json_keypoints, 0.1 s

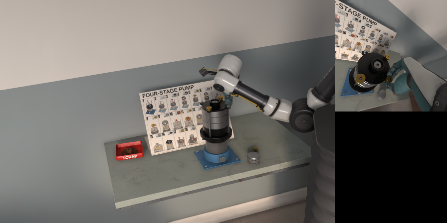R 449 -361 279, 1 0 -100, 8 -100 0, 12, tips 14 32 124, 23 60 125, 6 58 124, -10 43 56, -22 41 51. Base. Camera 247 947 880, 31 -85 -43, -95 -30 -9
{"arm": {"points": [448.7, -360.9, 398.8, 448.2, -345.0, 278.7, 450.7, -377.2, 278.8], "thumb": [13.6, 32.1, 123.6], "index": [23.0, 60.4, 125.1], "middle": [6.3, 58.3, 124.1], "ring": [-9.8, 43.0, 55.6], "little": [-22.0, 41.4, 50.7]}, "base": [0.0, 0.0, 0.000]}

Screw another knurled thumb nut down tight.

{"arm": {"points": [450.9, -360.2, 399.3, 450.3, -350.4, 279.3, 451.9, -370.3, 279.3], "thumb": [16.2, 40.0, 121.6], "index": [22.5, 56.4, 124.1], "middle": [6.3, 55.3, 123.0], "ring": [-9.9, 42.4, 55.7], "little": [-21.6, 41.4, 50.6]}, "base": [0.0, -0.1, 0.000]}
